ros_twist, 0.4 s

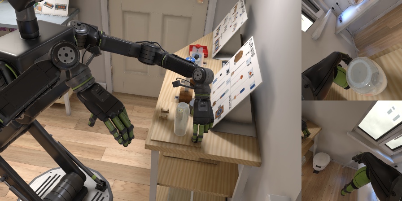R 461 -205 1106, 0 0 -100, 100 0 0, 96, tips 15 -12 123, 21 106 124, 4 106 125, -13 107 122, -28 104 102. L 608 167 853, 0 0 -100, -40 91 1, 51, tips 15 -14 124, 24 -80 126, 6 -80 125, -10 -40 66, -21 -39 60. Base. Camera 786 -693 1623, -32 74 -59, 91 42 3

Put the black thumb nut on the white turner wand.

right_twist: {linear: {x: 0.000, y: 0.000, z: 0.000}, angular: {x: 0.00, y: 0.00, z: 0.00}}
right_gripper: {position: 0.096}
right_thumb: {thumb_x: 0.000, thumb_y: 0.000, thumb_z: 0.000}
right_index: {index_x: 0.000, index_y: 0.000, index_z: 0.000}
right_middle: {middle_x: 0.000, middle_y: 0.000, middle_z: 0.000}
right_ring: {ring_x: 0.000, ring_y: 0.000, ring_z: 0.000}
right_little: {little_x: 0.000, little_y: 0.000, little_z: 0.000}
left_twist: {linear: {x: 0.000, y: 0.001, z: -0.017}, angular: {x: 0.00, y: 0.00, z: 0.01}}
left_gripper: {position: 0.051}
left_thumb: {thumb_x: 0.000, thumb_y: 0.000, thumb_z: 0.000}
left_index: {index_x: 0.000, index_y: 0.000, index_z: 0.000}
left_middle: {middle_x: 0.000, middle_y: 0.000, middle_z: 0.000}
left_ring: {ring_x: 0.000, ring_y: 0.000, ring_z: 0.000}
left_little: {little_x: 0.000, little_y: 0.000, little_z: 0.000}
cmd_vel: {linear: {x: 0.000, y: 0.000}, angular: {z: 0.000}}
